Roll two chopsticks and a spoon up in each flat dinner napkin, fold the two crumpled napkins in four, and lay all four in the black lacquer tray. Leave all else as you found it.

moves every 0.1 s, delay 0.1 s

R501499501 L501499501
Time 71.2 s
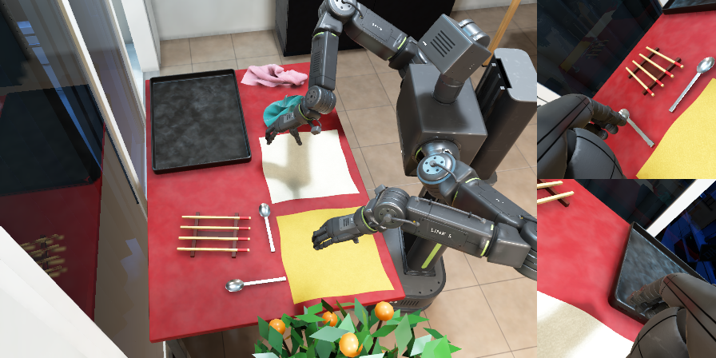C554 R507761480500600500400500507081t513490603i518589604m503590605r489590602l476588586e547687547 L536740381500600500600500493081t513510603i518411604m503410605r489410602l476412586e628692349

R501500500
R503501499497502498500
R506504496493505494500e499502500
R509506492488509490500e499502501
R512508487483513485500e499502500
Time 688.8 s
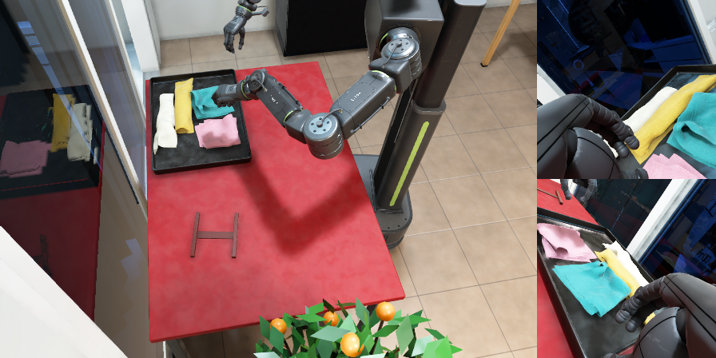C554 R464759596498596473430479432030t512518604i520561605m505561605r491534556l482533550e547710655 L457754519479596521596525485018t513476604i519445605m505445605r492467555l482468550e528708441

L480504527498496497500
L480505527498496497500
L480507527498496497500
L480508527498496497500
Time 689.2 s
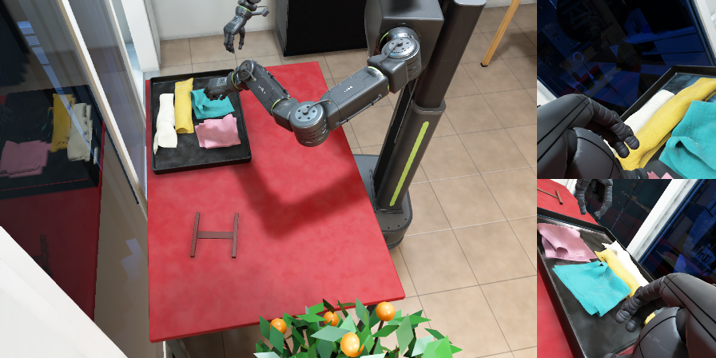C554 R465760596498596473430479432030t512518604i520561605m505561605r491534556l482533550e547710655 L450756528482597517597520488018t513476604i519445605m505445605r492467555l482468550e521709453

L480509527498496497500
L480510526497496497500
L480511525497495497500
L480513525497495496500e486500546
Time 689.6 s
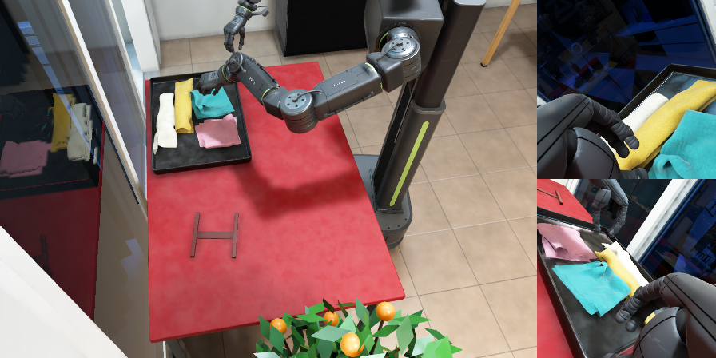C554 R465760596498596473430479432030t512518604i520561605m505561605r491534556l482533550e547710655 L442760537485598513598516493018t513476604i519445605m505445605r492467555l482468550e515711467

L481516524496494496500
L482518522495494495500
L484521520495494495500
L487523516495494496500
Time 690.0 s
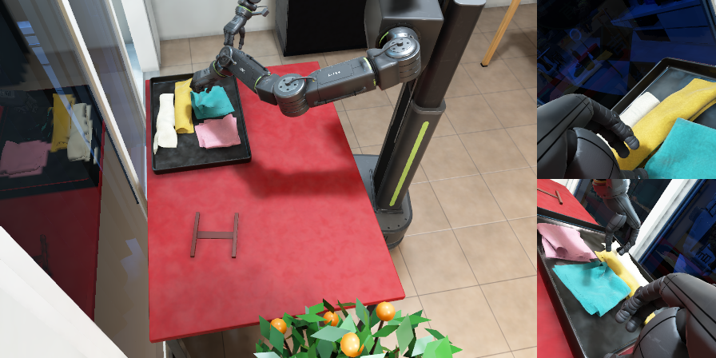C554 R464760596498596473430479432030t512518604i520561605m505561605r491534556l482533550e547710655 L436766545491599507600509499018t513476604i519445605m505445605r492467555l482468550e512711484

L491524511496496498500
L496523505498498499500
L499521501
L501518498
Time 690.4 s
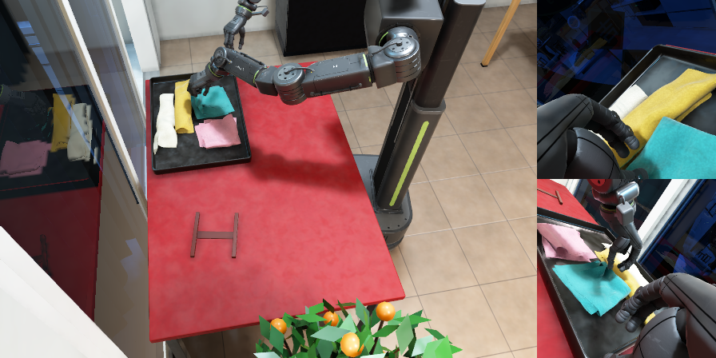C554 R465760596498596473430479432030t512518604i520561605m505561605r491534556l482533550e547710655 L433775548493600504600506502018t513476604i519445605m505445605r492467555l482468550e513714495

L501514497
L502510497
L502506495
L503503491
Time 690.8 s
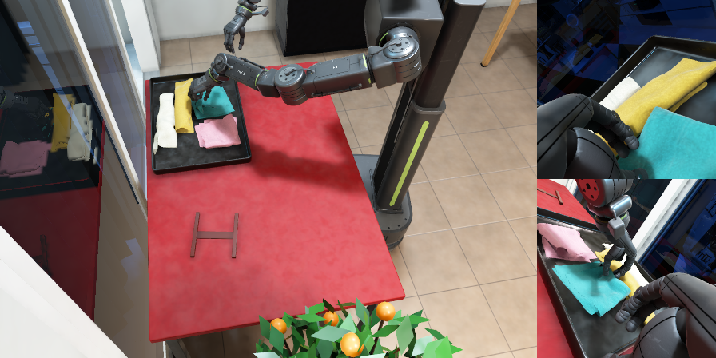C554 R465760596498596473430479432030t512518604i520561605m505561605r491534556l482533550e547710655 L433779548493600504600507502018t513476604i519445605m505445605r492467555l482468550e514716496

L502500488
L503500487
L502500486
L503501487
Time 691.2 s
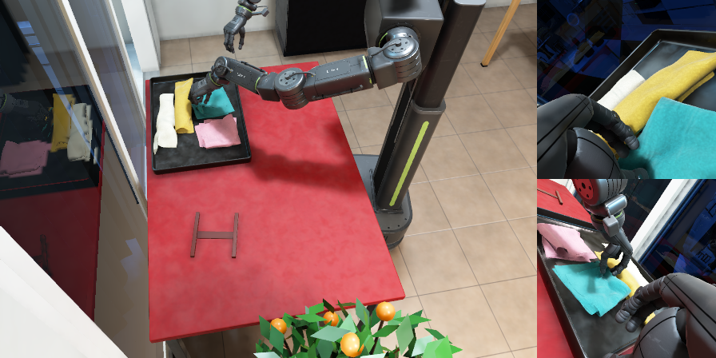C554 R465760596498596473430479432030t512518604i520561605m505561605r491534556l482533550e547710655 L434780544493600504600507502018t513476604i519445605m505445605r492467555l482468550e514717491

L502501487
L502501487
L502502487
L502503487e499499492
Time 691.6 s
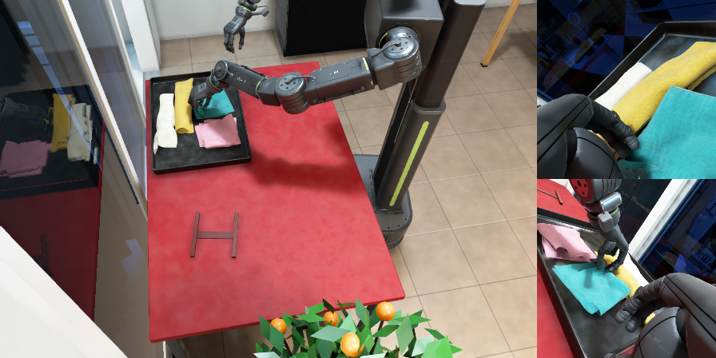C554 R465760596498596473430479432030t512518604i520561605m505561605r491534556l482533550e547710655 L434780540493600504600507502018t513476604i519445605m505445605r492467555l482468550e514717487

L502503488
L502503488
L502502489500500500500
L502502490
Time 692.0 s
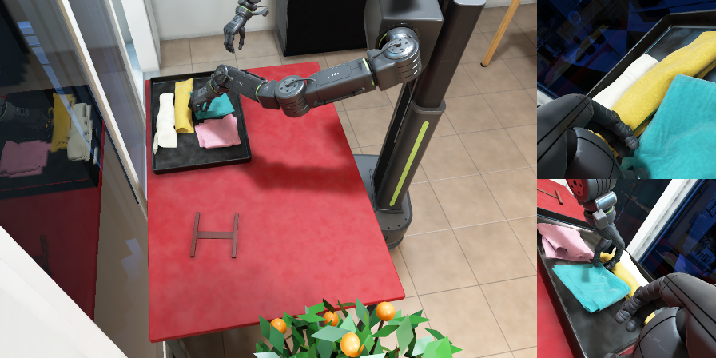C554 R465760596498596473430479432030t512518604i520561605m505561605r491534556l482533550e547710655 L434782536493600504600507502018t513476604i519445605m505445605r492467555l482468550e514717484

L502499492
L502494496
L502484497
L503474497
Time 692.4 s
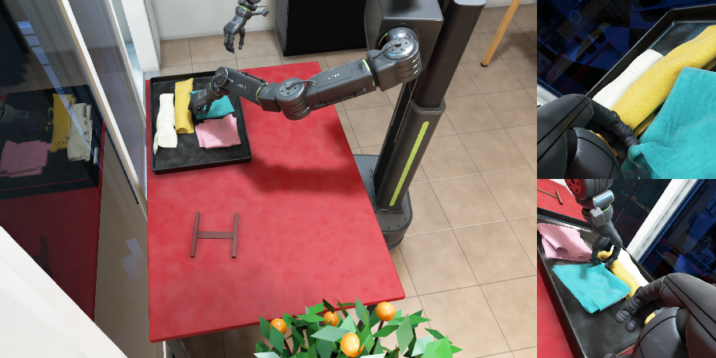C554 R465760596498596473430479432030t512518604i520561605m505561605r491534556l482533550e547710655 L435780534493600504600507502018t513476604i519445605m505445605r492467555l482468550e514717482

L508466494500500501500
L515464491501501503500
L523467485502502506500
L530474480503504509500e512493451
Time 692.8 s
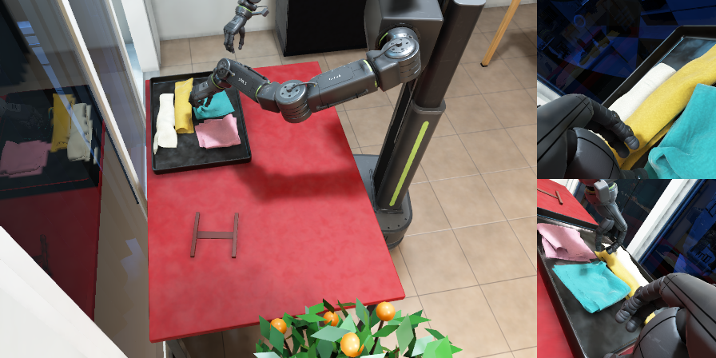C554 R465760596498596473430479432030t512518604i520561605m505561605r491534556l482533550e547710655 L438769532490599504599510501018t513476604i519445605m505445605r492467555l482468550e514713472

L534482478504505511500e518498449
L534489478504505512500e521501453
L529494482504504510500
L522498486503503508500
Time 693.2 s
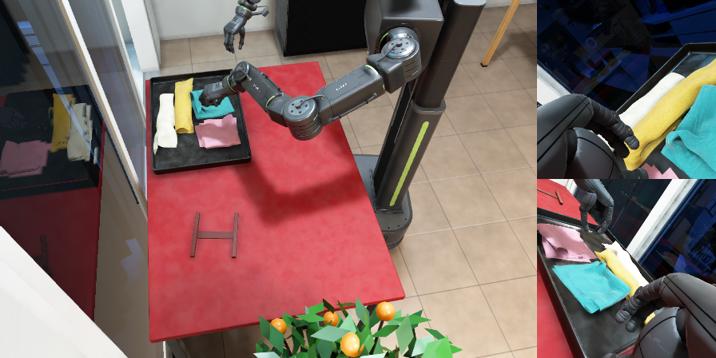C554 R465759596498596473430479432030t512518604i520561605m505561605r491534556l482533550e547710655 L448764525477597510597524497018t513476604i519445605m505445605r492467555l482468550e520712455

L513499492502502504500
hold
hold
hold
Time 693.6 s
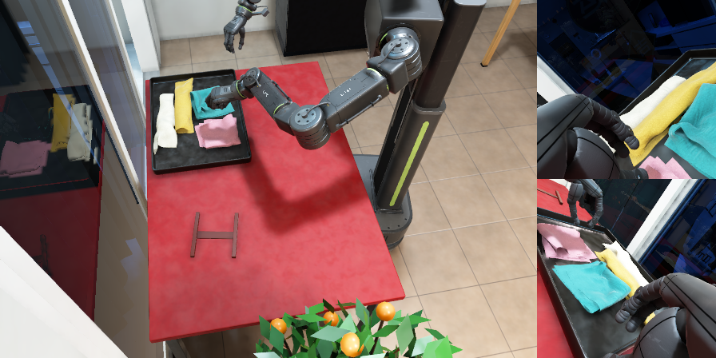C554 R464760596498596473430479432030t512518604i520561605m505561605r491534556l482533550e547710655 L451763523473596512596527496018t513476604i519445605m505445605r492467555l482468550e523713451

L497500503500500499500t500503500i500497500m500497500
L492500507500499498500t500507500i500493500m500493500
L486500512500498496500
L483501515499498496500
L481502516499498495500
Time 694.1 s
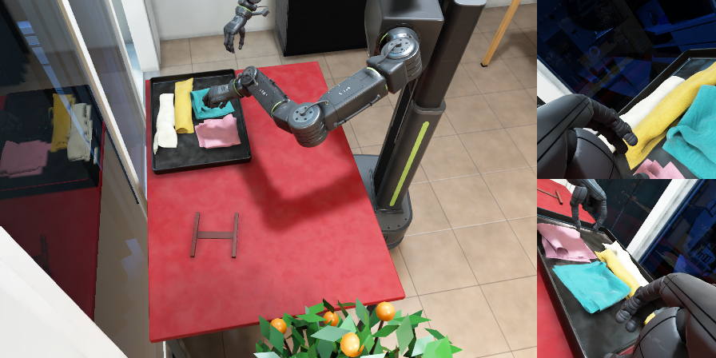C554 R465759596498596473430479432030t512518604i520561605m505561605r491534556l482533550e547710655 L448764525476596511597524497030t513482604i519439605m505439605r492467555l482468550e520713457

L482504516499497495500
L482505516500497495500
L482506516499496495500
L483507516499496494500
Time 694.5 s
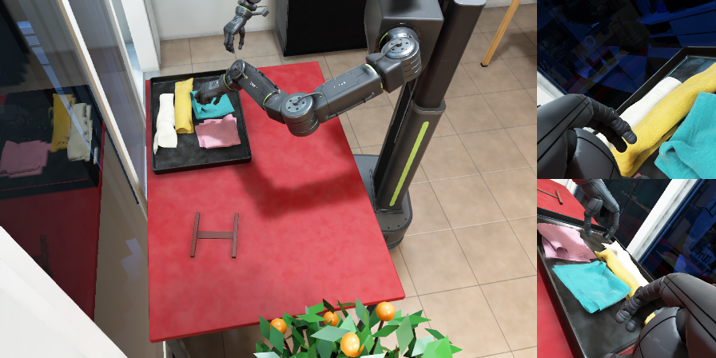C554 R465760596498596473430479432030t512518604i520561605m505561605r491534556l482533550e547710655 L442766531482598510598518500032t513483604i519438605m505438605r492467555l482468550e516713467

L484509515499496494500e489498536
L486513514499495494500
L488516512499495494500
L492519508499496495500
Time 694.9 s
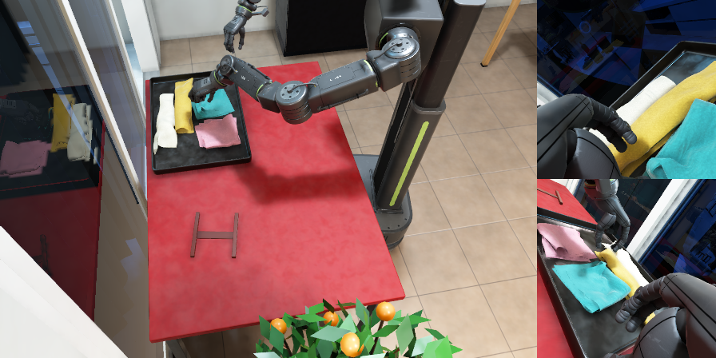C554 R465760596498596473430479432030t512518604i520561605m505561605r491534556l482533550e547710655 L436770536489599507599510505032t513483604i519438605m505438605r492467555l482468550e513713479

L496521505
L499520502
L500518500
L501513499
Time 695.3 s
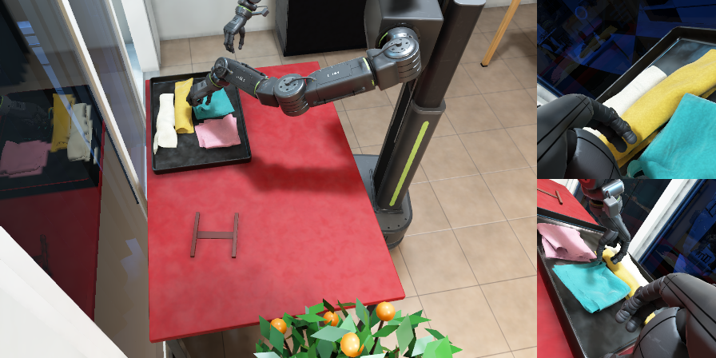C554 R465760596498596473430479432030t512518604i520561605m505561605r491534556l482533550e547710655 L434777539493600507600507507032t513483604i519438605m505438605r492467555l482468550e513716485

L501510499
L501505499
L501502499
hold
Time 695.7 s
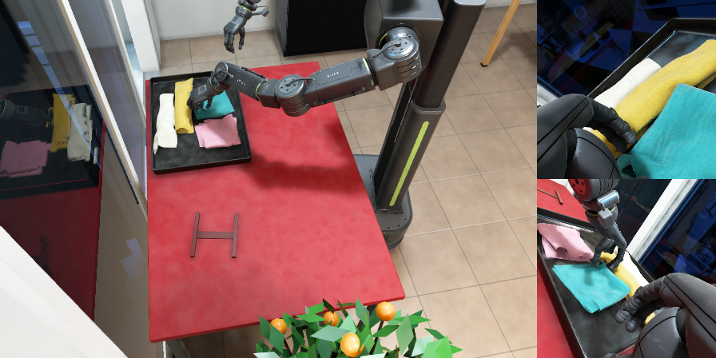C554 R465760596498596473430479432030t512518604i520561605m505561605r491534556l482533550e547710655 L434780539493600507600507507032t513483604i519438605m505438605r492467555l482468550e514717486

hold
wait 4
L502499498
hold
hold
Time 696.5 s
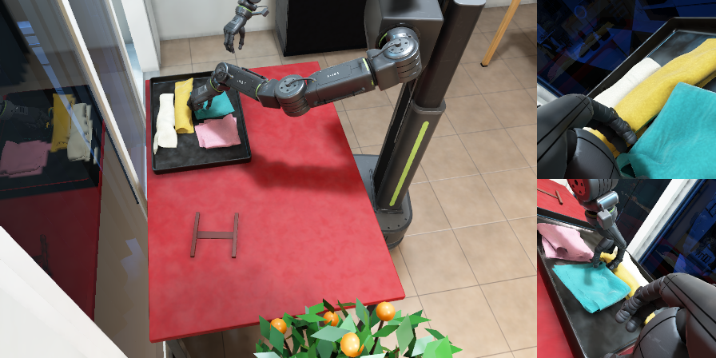C554 R465760596498596473430479432030t512518604i520561605m505561605r491534556l482533550e547710655 L434780538493600507599507507032t513483604i519438605m505438605r492467555l482468550e514718486

hold
Lt500498500i500503500m500502500
L501499498t500495500i500505500m500505500
Li500505500
L501500497i500505500m500505500
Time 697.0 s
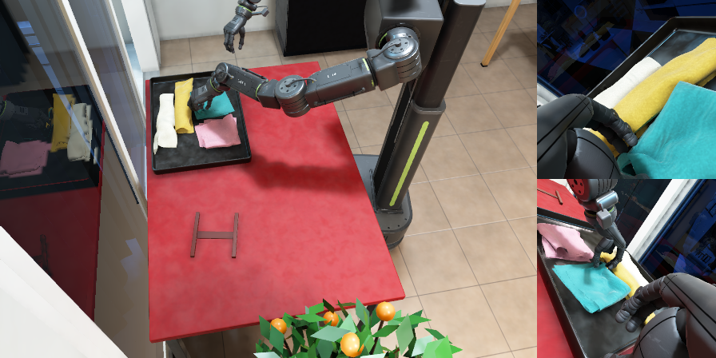C554 R465760596498596473430479432030t512518604i520561605m505561605r491534556l482533550e547710655 L434780538493600507600507507024t513479604i519443605m505442605r492467555l482468550e514718485

L501500497t500497500i500505500m500505500
L501500497t500497500i500506500m500505500
Lt500497500i500506500m500505500
Lt499497500i500506500m500505500
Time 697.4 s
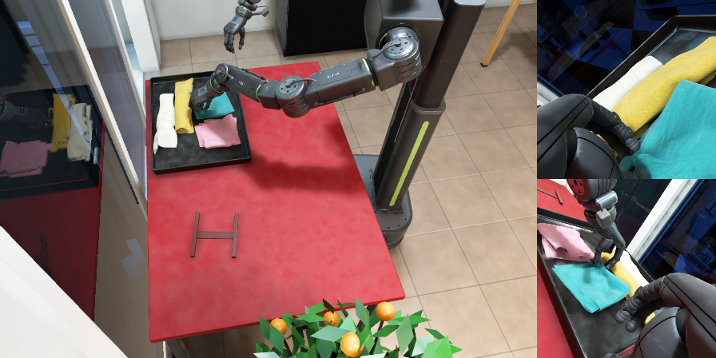C554 R465760596498596473430479432030t512518604i520561605m505561605r491534556l482533550e547710655 L434781537493600507600507507015t513476604i520449606m505448605r492467555l482468550e514718485

Lt499497500i500506500m500505500
Lt500496500i500506500m500505500
Lt500496500i500506499m500505500
Lt500496500i500507498m500505500
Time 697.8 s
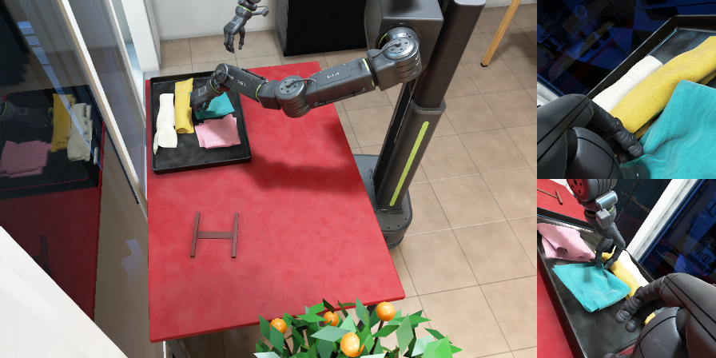C554 R465760596498596473430479432030t512518604i520561605m505561605r491534556l482533550e547710655 L434781537493600507600507507005t513473604i520456606m505454605r492467555l482468550e514718485

Lt500495500i500506498m500506500
Lt500495500m500506500
Lt500494499m500506499
Lt500495499i499500500m499504498
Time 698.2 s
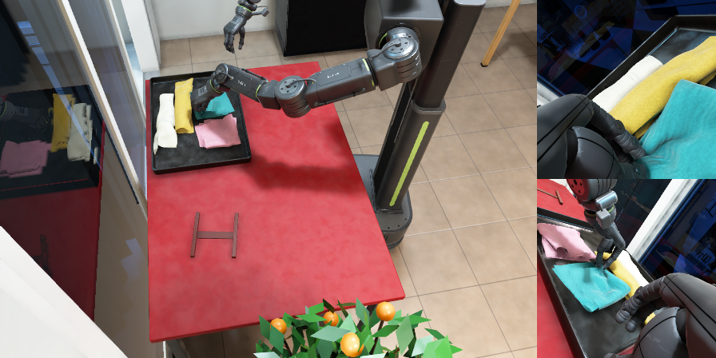C554 R465760596498596473430479432030t512518604i520561605m505561605r491534556l482533550e547710655 L434781537493600507600507507000t513472605i521459605m506458607r492467555l482468550e514718485

Lt500490497i498503499m499506497r500499499l500499499
Lt500487496i498505498m499507496r500500497l500500498
hold
Ll501500498
Lr500500498l501499498
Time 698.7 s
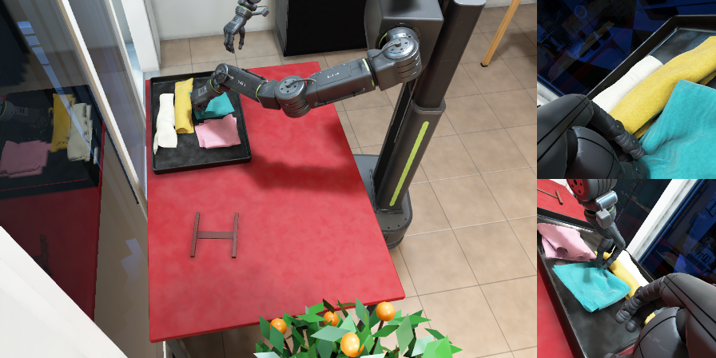C554 R465760596498596473430479432030t512518604i520561605m505561605r491534556l482533550e547710655 L434781537493600507600507507000t513471605i521459605m506459606r492467552l483467547e514718485

Lr500500498
Lr500500498l500500498
L501500497502500500500r500500498l500500498
L501500495504500501500r500500498
L501500493506500501500r500499498l500500498
L500500492508500502500l500499499
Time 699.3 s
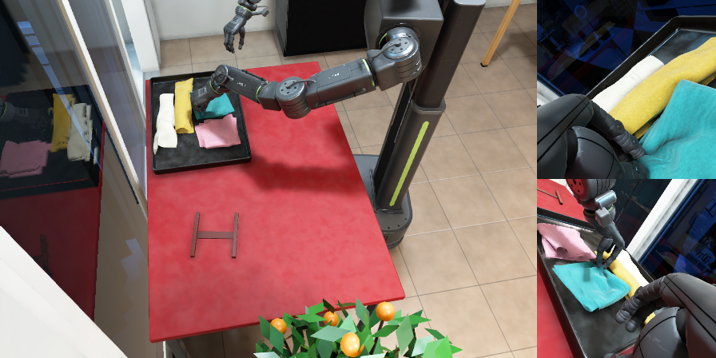C554 R465760596498596473430479432030t512518604i520561605m505561605r491534556l482533550e547710655 L434781536492599510599507508000t513471605i521459605m507459606r492466549l482467544e514718483

L500501491510501502500l500499499
L499501489512501502500r500499499
L500501489512501502500l500499499
L500501489511501502500e504503485
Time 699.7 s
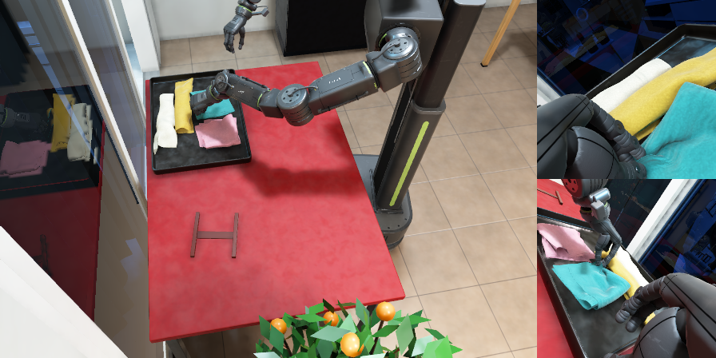C554 R465760596498596473430479432030t512518604i520561605m505561605r491534556l482533550e547710655 L433781534490597522599508507000t513471605i521459605m507459606r492465548l482465543e516720477

L500500491509501502500r499499499
L500500493508501502500
L500500493507500502500
L501500494506500502500
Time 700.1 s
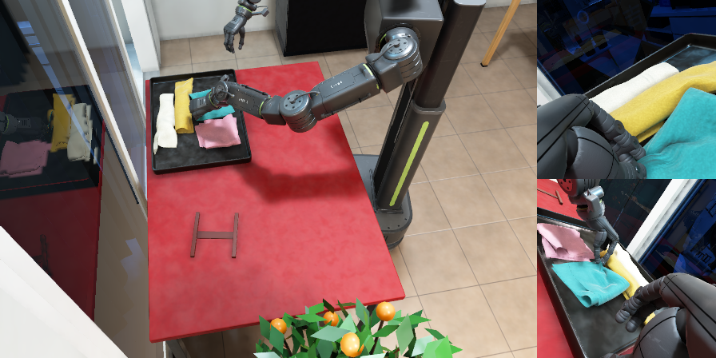C554 R465760596498596473430479432030t512518604i520561605m505561605r491534556l482533550e547710655 L433781532488594532599510507000t513471605i521459605m507459606r491464547l482465543e517721472

L501500495505500501500
hold
L501500498502501500500
hold
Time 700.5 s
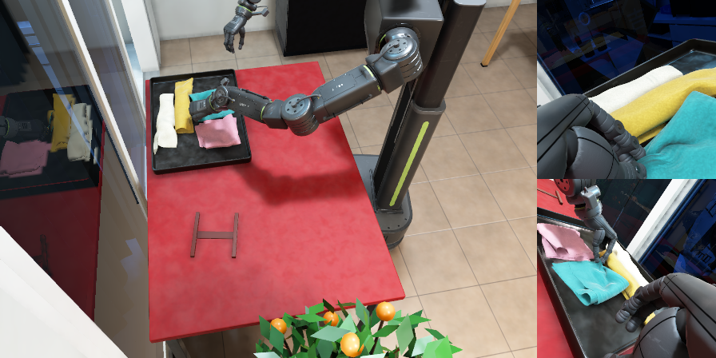C554 R465759596498596473430479432030t512518604i520561605m505561605r491534556l482533550e547710655 L433782531488592536599510508000t513471605i521459605m507459606r491464547l482465543e518722471

hold
hold
L501499501
L501500502t500491497i499501499m499501497r500500501l500500501
L500500502t500498499i500494501m499494499r500501503l500501502
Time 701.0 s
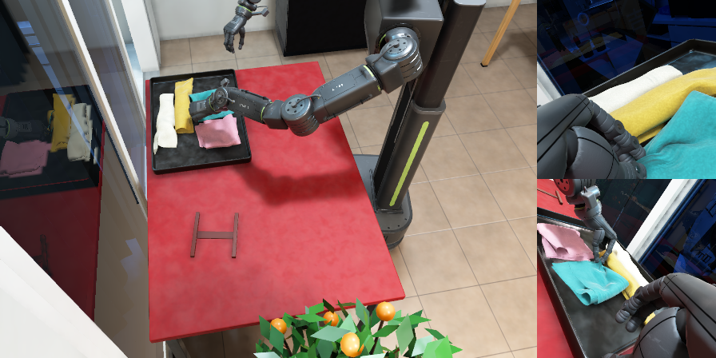C554 R465759596498596473430479432030t512518604i520561605m505561605r491534556l482533550e547710655 L433782531488592537599510507000t513471605i521459605m506459606r491464547l482465543e518722471

L499501502t500504499i500487501m499489499r500502507l501502506
L499500502t499506500m499489500r500501504l500501504
L499499501i499493499r500500502
L499498500t500502500i499498499m500497500r500500502l500500501
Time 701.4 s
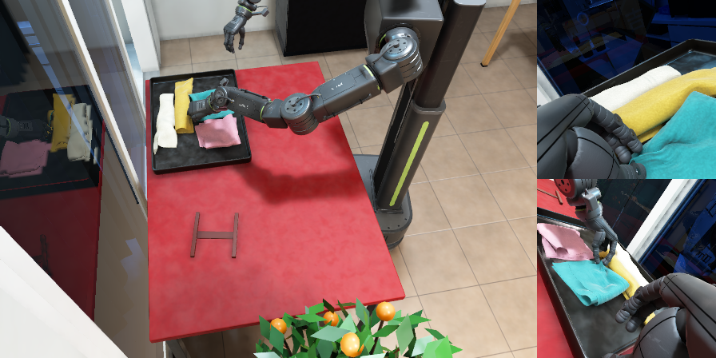C554 R465760596498596473430479432030t512518604i520561605m505561605r491534556l482533550e547710655 L432782532488592537599510507014t513474604i521447606m505448605r491466553l482466548e518722472

L498498499l500500501
L498497498
L499495498r500500502l500500501
L500491497r500500501
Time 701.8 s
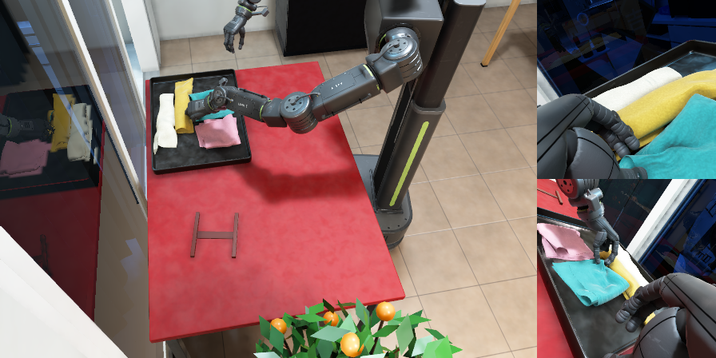C554 R465760596498596473430479432030t512518604i520561605m505561605r491534556l482533550e547710655 L431782531488592537599510507016t513475604i520446605m505446605r491466554l481466549e517721473

L501487496
L502481495497499500500
L504476493493499500500
L509470491490499500500
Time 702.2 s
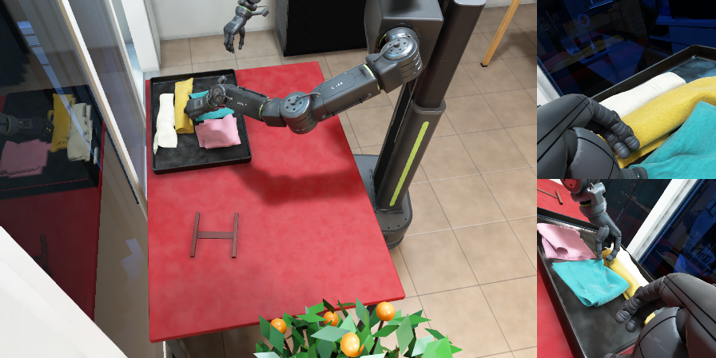C554 R465760596498596473430479432030t512518604i520561605m505561605r491534556l482533550e547710655 L431777530488593535599510508016t513475604i520446605m505446605r491466555l481466549e517719470

L515468486488500501500e499480479
L524470483489501503500e504482470
L531476480490503506500
L537483480492504508500
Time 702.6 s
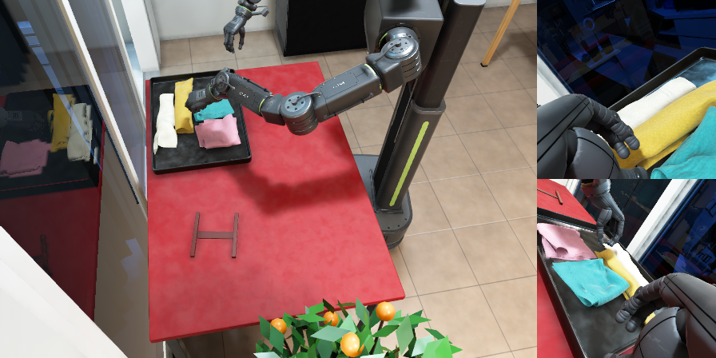C554 R465760596498596473430479432030t512518604i520561605m505561605r491534556l482533550e547710655 L436767525485596522599514506016t513475604i520446605m505446605r491466555l481466549e518713460

L539487480493505510500
L537492482495505510500
L533494484497505509500
L526497488498504507500
